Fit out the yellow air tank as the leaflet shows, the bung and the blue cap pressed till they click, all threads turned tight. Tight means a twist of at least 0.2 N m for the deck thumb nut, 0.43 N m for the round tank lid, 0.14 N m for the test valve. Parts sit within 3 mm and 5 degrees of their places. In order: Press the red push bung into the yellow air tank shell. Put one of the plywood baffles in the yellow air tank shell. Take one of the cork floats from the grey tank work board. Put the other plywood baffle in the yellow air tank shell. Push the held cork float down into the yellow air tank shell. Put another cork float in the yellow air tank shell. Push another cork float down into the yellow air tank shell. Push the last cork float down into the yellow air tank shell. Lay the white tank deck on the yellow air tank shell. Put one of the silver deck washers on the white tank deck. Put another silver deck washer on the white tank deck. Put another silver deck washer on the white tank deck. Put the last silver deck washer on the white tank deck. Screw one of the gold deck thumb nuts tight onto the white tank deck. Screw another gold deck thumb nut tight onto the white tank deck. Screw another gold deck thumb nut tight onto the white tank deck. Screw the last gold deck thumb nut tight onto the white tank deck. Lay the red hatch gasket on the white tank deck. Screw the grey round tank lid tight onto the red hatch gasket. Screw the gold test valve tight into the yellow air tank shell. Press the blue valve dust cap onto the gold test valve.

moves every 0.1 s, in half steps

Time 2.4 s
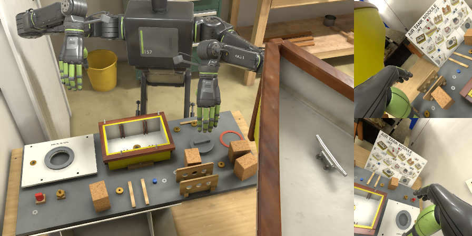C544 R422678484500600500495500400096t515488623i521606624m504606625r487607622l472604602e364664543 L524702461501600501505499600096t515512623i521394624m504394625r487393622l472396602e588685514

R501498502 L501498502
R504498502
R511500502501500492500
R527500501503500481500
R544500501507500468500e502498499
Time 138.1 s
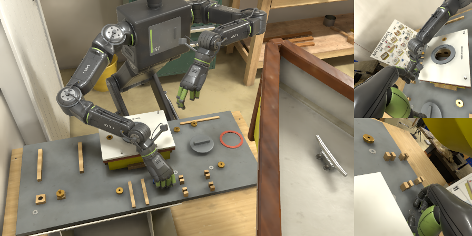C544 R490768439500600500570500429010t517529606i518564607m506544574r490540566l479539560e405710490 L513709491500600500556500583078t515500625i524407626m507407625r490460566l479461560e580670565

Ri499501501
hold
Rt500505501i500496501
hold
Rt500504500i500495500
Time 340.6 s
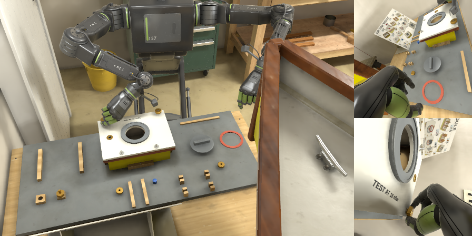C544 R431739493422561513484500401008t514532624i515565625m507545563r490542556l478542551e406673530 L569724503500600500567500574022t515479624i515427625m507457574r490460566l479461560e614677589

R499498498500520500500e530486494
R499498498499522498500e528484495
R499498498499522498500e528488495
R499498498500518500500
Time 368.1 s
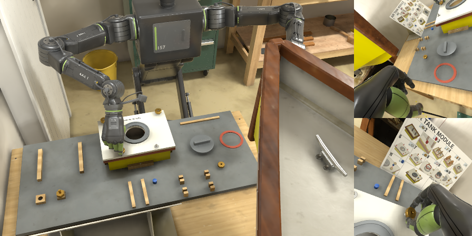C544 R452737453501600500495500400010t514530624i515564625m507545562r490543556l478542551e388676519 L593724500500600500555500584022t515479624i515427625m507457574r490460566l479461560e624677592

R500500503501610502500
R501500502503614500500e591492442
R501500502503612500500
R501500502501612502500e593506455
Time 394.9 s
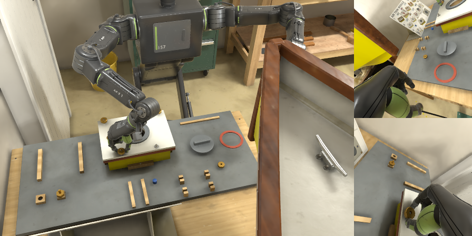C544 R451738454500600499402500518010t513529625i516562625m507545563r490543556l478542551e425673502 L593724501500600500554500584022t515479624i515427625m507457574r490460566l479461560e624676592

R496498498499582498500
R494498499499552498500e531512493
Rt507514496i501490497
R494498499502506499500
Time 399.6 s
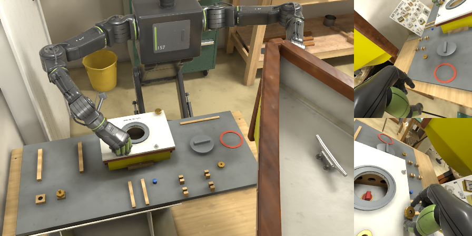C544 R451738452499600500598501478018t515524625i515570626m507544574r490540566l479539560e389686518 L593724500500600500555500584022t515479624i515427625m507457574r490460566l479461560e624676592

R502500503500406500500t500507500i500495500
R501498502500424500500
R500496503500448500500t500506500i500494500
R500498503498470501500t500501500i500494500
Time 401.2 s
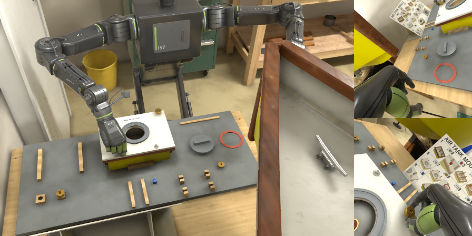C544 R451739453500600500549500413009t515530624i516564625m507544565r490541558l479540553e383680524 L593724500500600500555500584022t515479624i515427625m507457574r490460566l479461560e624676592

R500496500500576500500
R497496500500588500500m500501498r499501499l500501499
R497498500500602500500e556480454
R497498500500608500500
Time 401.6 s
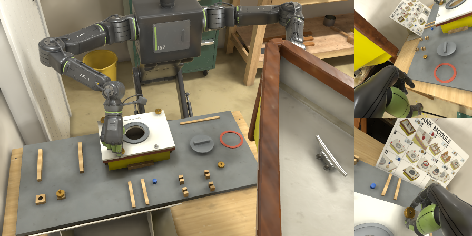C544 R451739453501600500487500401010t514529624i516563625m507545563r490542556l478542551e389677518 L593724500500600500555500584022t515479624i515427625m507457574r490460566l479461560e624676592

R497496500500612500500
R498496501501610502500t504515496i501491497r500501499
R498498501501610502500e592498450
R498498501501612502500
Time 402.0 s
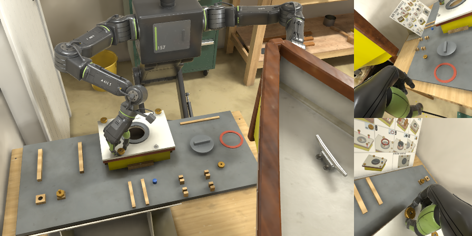C544 R451739453501600499419500442011t513528624i516562625m507545562r490543556l478542551e407676508 L593724500500600500555500584022t515479624i515427625m507457574r490460566l479461560e624676592

R498498501501612502500e594492467
R497498502501610502500t507516496i501492498e595474475
R497496502501610502500e590482482
R498496501502598499500e573500486
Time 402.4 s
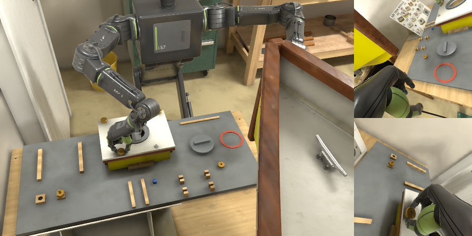C544 R451738453500600499402500520010t514529624i516563625m507545562r490543556l478542551e426673502 L593724500500600500554500584022t515479624i515427625m507457574r490460566l479461560e624676592

R496498501502578499500
R496496501502550499500i501489497
R495498503
R495498503
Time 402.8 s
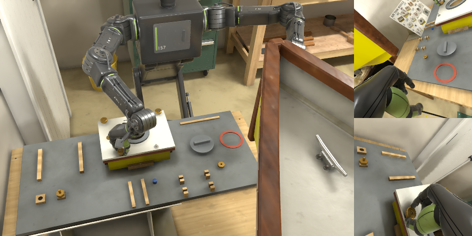C544 R451738453500600499417500555010t515530624i515564625m507545562r490543556l478542551e432675501 L593724500500600500554500584022t515479624i515427625m507457574r490460566l479461560e624676593

hold
R497498502500500500500
hold
hold
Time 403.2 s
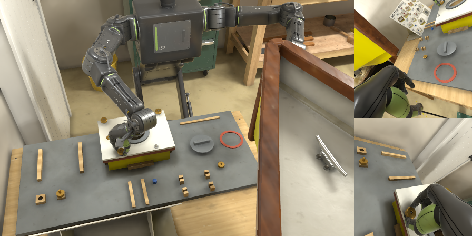C544 R451738453499600498416500555010t516530624i515564625m507545562r490543556l478542551e432675501 L593724500500600500555500584022t515479624i515427625m507457574r490460566l479461560e624676593

hold
hold
R494498502502480499500t502507498i501494498
R494498502503456500500t500499500i500499500
R491498501503428500500t500498500i500502500
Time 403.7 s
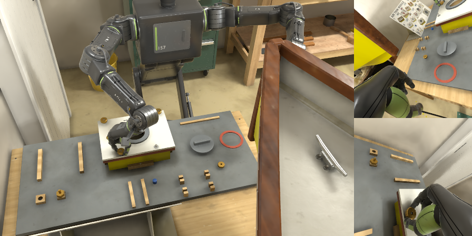C544 R451738453499600499406500535012t516528625i515565625m507545562r490543556l478542551e430674501 L593724500500600500555500584022t515479624i515427625m507457574r490460566l479461560e624676593

R494498502501406502500t500497500i500504500e450470515
R495498503501394502500t500497500i500505500
R496498505503390500500i500503500e431472526
R497498502503388500500
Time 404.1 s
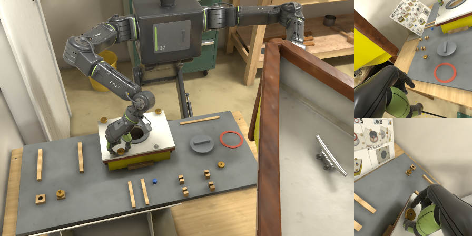C544 R450738453500600500409499458019t516524625i515569625m507545562r490543556l478542551e416667506 L593724500500600500555500584022t515479624i515427625m507457574r490460566l479461560e624676593

R497498500500390500500t499500499e417486538
R497498500500388500500
R498498501500388500500t499501500e407524548
R498500501500392500500
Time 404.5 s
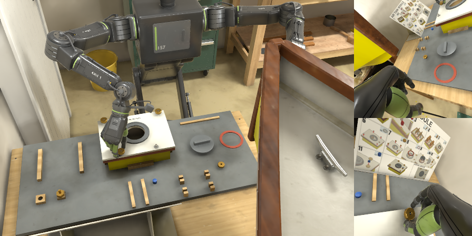C544 R451738453499600500472500404018t515524624i515569625m507545562r490543556l478542551e397668515 L593724500500600500555500584022t515479624i515427625m507457574r490460566l479461560e624676592

R497498500500396500500t500500501m500499505r500499504l500498504
R499498498500408500500t500499500i500501500m500498507r500499503l500499503
R500498500500420500500m500498508r500498506l501498505
R500498500502426499500m499500506r500499504l501500503
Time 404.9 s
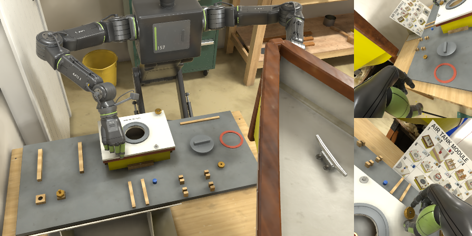C544 R451738453499600500537500407018t515523625i515570625m507543570r490541561l478540556e385673523 L593724500500600500555500584022t515479624i515427625m507457574r490460566l479461560e624676592

R500498500502430499500m500500502l500500503
R499498498499430498500m500500502r500500502l500500502
R500498500499432498500t500501500m500500502r500500502
R498498501500428500500r500500502l501500501e507546485
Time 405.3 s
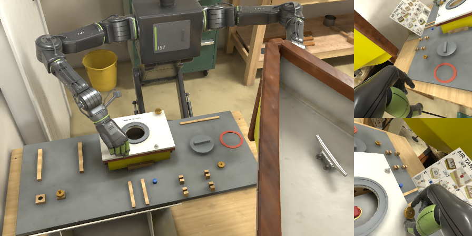C544 R451738452499600499579500438018t515523624i515570625m506543573r490541564l478540558e384677524 L593724500500600500555500584022t515479624i515427625m507457574r490460566l479461560e624676592

R501498502500422500500r500500502l501500501e517560476
R501500502500418500500m500501501
R502498503500408500500l500499501
R502496503500402500500t500505500i500496500
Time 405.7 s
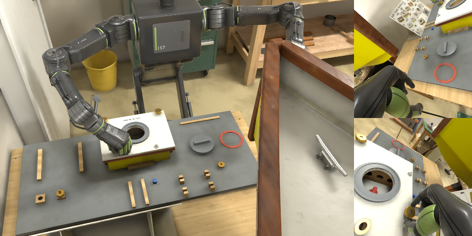C544 R451738452500600500600500498018t515524624i515570625m506543574r490540566l479539559e391686517 L593724500500600500555500584022t515479624i515427625m507457574r490460566l479461560e624676592

R502498503500416500500
R502498503498436501500t500505500i500496500
R500498503498462501500t500505500i500496500
Rt499500500i500496500
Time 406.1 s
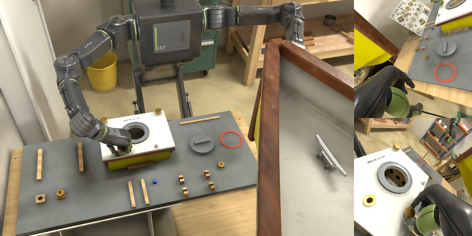C544 R451738452501600499593500537011t516529625i515566626m506544574r490540566l478539560e402689509 L593724500500600500555500584022t515479624i515427625m507457574r490460566l479461560e624676593

R498498501501514502500t500501500i500499500
R498498501501542502500t500506498i501495499m500500499
R496498501498574501500t501512497i501491498m500500497r500500497l501501498
R496498501497596500500t501514496i501488496e424488555 Le499500496
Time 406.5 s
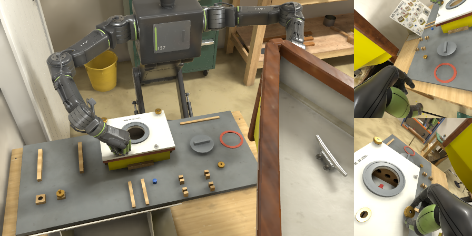C544 R451739452499600499600501499009t514530624i515564625m507544572r490541564l479539558e395688513 L593724500500600500555500584022t515479624i515427625m507457574r490460566l479461560e624676593

R497496502499598498500t502513496m500500497r500500497l501501497
R498498504500588497500t503513496i502487496m500500497r500500497e455474541
R500498503499582498500m500500497l500500498
R500496503499578498500t503513497m500500497r500500497l500500498
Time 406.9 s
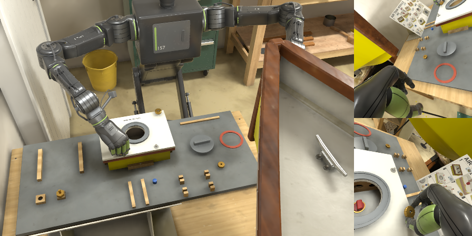C544 R451739452499600500579501438008t514531624i515564625m507544569r490540561l479540555e384683523 L593724500500600500555500584022t515479624i515427625m507457574r490460566l479461560e624676592

R500496503499574498500
R500498503499574498500i502488497m500500497r500501497l500501498
R500498503498574501500e508478494
R500496500498576501500m500500497r500501498l500501498
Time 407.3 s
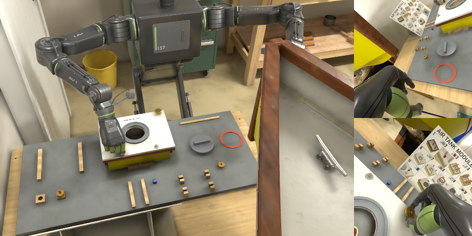C544 R450739453500600500541500409008t514531624i516564625m507544566r490541558l478541553e383680524 L592724500500600500555500584022t515479624i515427625m507457574r490460566l479461560e624676592

R500498500498582501500
R500498500500594500500
R500498500500604500500t504514496m500501499r500501499l500501499e562484449
R500498500498610501500
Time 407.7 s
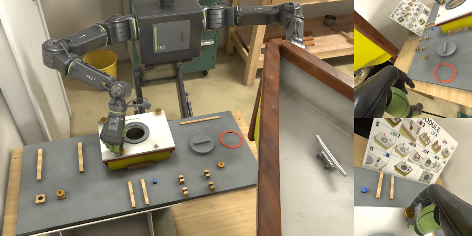C544 R450739453501600500465501406009t513529625i516562625m507544563r490542557l478542552e391677517 L593724500500600500555500584022t515479624i515427625m507457574r490460566l479461560e624676592

R500498500498612501500
R500498500498612501500t506515496i500491497r499501499e593494448
R500498500500612503500
R498498501501610502500t510516496i501491497e591494463
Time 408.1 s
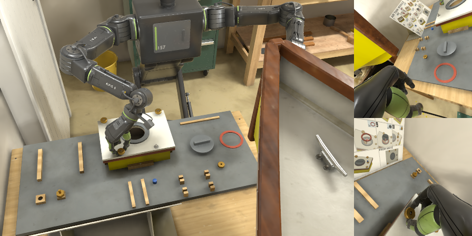C544 R451739453500600500408500462010t510529624i515562625m507545563r490543556l478542551e410677506 L593724500500600500555500584022t515479624i515427625m507457574r490460566l479461560e624676592

R498500501500610500500e595472473
R499498498498612501500e594478478
R498498497498604501500e581496483
R496498498500586500500
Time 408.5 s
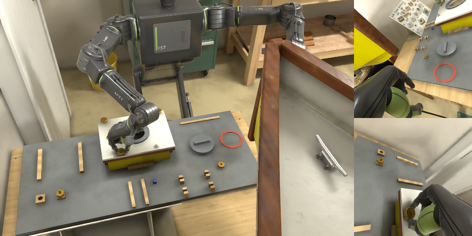C544 R451739454500600499407500537009t510530624i515563625m507545563r490543556l478542551e427673502 L593724501500600500554500584022t515479624i515427625m507457574r490460566l479461560e624676592

R496498498500562500500
R494498499500532500500
R494498499
hold
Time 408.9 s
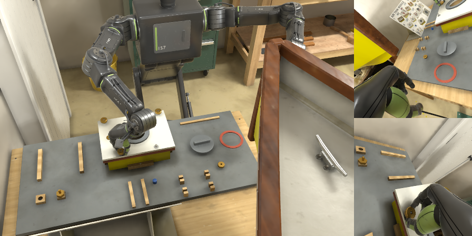C544 R451739453500600499417500555010t513530624i515564625m507545563r490543556l478542551e432676501 L593724500500600500554500584022t515479624i515427625m507457574r490460566l479461560e624676592

Rt509515496
R494498499500494500500t506509498i501494498
R493496497500478500500t500502500i500499500
R493496497500456500500t499498500i500502500e485482503
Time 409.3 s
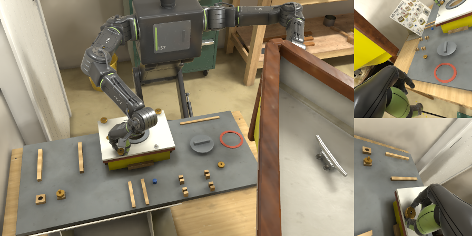C544 R451738453500600499411500545012t513529625i515565625m507545563r490543556l478542551e431675501 L593724500500600500555500584022t515479624i515427625m507457574r490460566l479461560e624676592

R493496497503434500500t499496500i500503500
R494496499506420501500t501493500i500507500m500500502r500499501l500499501
R497498500510416500500t502494499i500505500m500499505r500499502e466472514
R500498500514416502500m500500506r500498506l500499503
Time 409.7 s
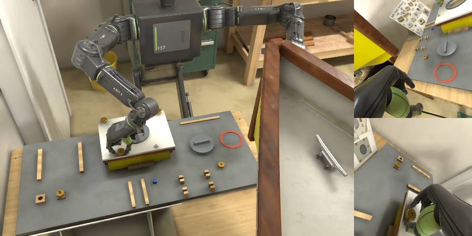C544 R451738453499600505401499488021t514522624i515571625m507544567r490542557l478541552e424670503 L593724500500600500555500584022t515479624i515427625m507457574r490460566l479461560e624676593

R502498499519414506500t501500500m499500506r500499504l501498506
R502498499524414510500t501501500m499500505l501499504
R503500498526414516500m500499504r501498503l500500503e492486506
R506500498527416525500r501498503l500500502
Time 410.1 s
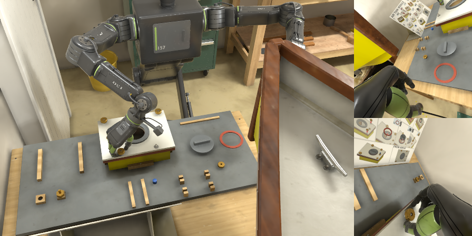C544 R451738452481597517429499430020t515522624i515571625m506543573r490540563l478540557e419667505 L593724500500600500555500584022t515479624i515427625m507457574r490460566l479461560e624676593

R510500500528416537500m500500502r500499503
R509502503528414547500r500501503l501499502e518502495
R511504505523416557500e521508492
R508506509513422561500r500501501e520516491
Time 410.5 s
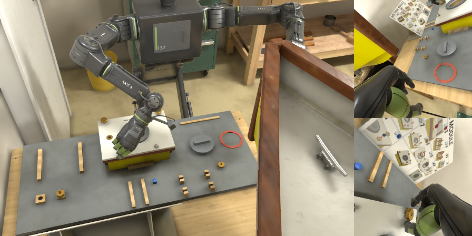C544 R452738452438578508485499401020t515522624i515571625m506543574r490540566l479539560e423666504 L593724500500600500555500584022t515479624i515427625m507457574r490460566l479461560e624676593

R507506510506438554500e517512493
R503504508502460538500e511510495
R501500504498480518500e505508497
hold
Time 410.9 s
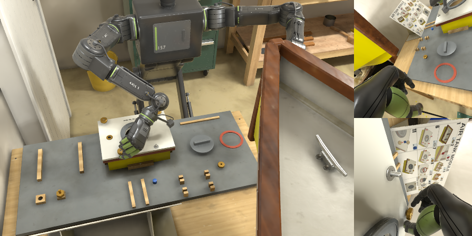C544 R452739453421561490512499401020t515522624i515571625m506543574r490540566l479539560e425668503 L593724500500600500555500584022t515479624i515427625m507457574r490460566l479461560e624676593

hold
hold
R496498505502486499500
R494498509503466498500e445510512
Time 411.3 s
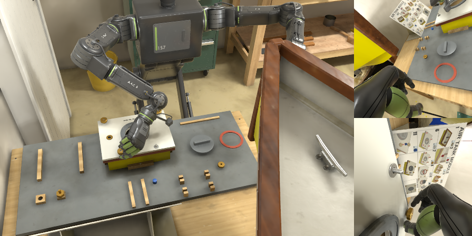C544 R452739453422561485519500402020t515522624i515571625m506543574r490540566l479539560e424668504 L593724500500600500555500584022t515479624i515427625m507457574r490460566l479461560e624676593

R491500511503448498500e406530522
R489500512502436499500e386538536
R491498511499428498500e388530549
R492498510499428498500e387528562
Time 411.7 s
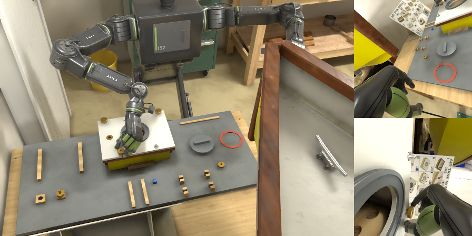C544 R452739454439562451563500422020t515522624i515571625m506543574r490540566l479539560e401674511 L593724500500600500555500584022t515479624i515427625m507457574r490460566l479461560e624676593

R491498508500440500500e407526560
R493498507500456500500
R498498504499476498500
R498500501499492498500
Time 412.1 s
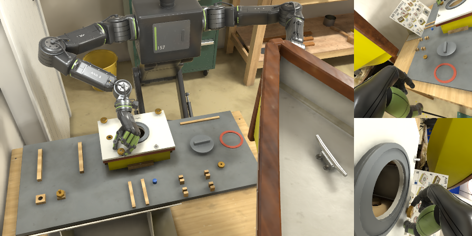C544 R451739454454562436581500442020t515522624i515571625m506543574r490540566l479539560e387678521 L593724500500600500555500584022t515479624i515427625m507457574r490460566l479461560e624676592

R498500501500498500500
hold
hold
R503498500
R506496501t500504500i500496500
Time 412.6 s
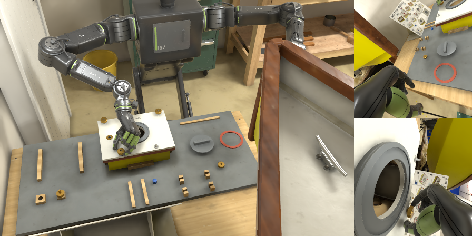C544 R451739454454562436582500442020t515522624i515571625m506543574r490540566l479539560e387678521 L593724500500600500555500584022t515479624i515427625m507457574r490460566l479461560e624676592

hold
Rt500504500i500496500
R498498501t500504500i500496500
Ri500496500
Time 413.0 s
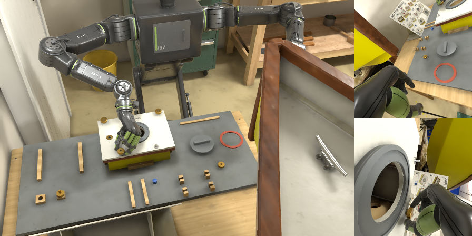C544 R452738454454562436582500442013t515527624i515567625m506543574r490540566l479539560e387678520 L593724500500600500555500584022t515479624i515427625m507457574r490460566l479461560e624676592

Rt500504500i500495500
Rt499500500i500499500
Rt502518495i503482494m500500499r500500499l500500499
Rt504536484i506466483m500500497r500500497l500500497
Rt506546474i509456472l501500497
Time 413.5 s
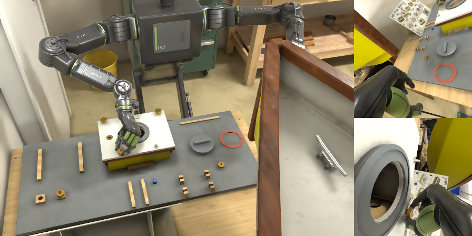C544 R452738454454562436581500442009t516530624i516563625m506544573r490540565l479539559e387678520 L593724500500600500555500584022t515479624i515427625m507457574r490460566l479461560e624676592

Rm500500497r500500497
R501498502500508500500t506545474i509456472m500500497r500500497l501501497
R503498500500518500500m500500497
R506498498500526500500t506543475m500500497r500500497l500500498
